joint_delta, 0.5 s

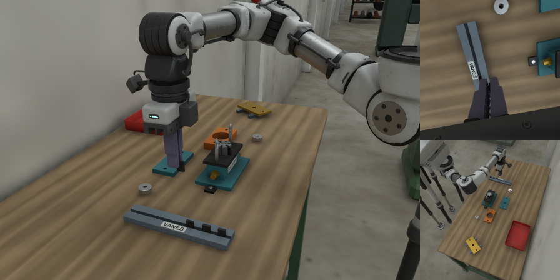R joints 36 109 -79 115 -68 91 -99, 622 181 1013, 0 0 -100, 1 -100 0, 4. Torso joints 611. Base. Camera 347 662 1316, 35 -83 -43, -92 -38 -2

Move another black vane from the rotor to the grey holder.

R438431405512397442562496 T499 B500500500
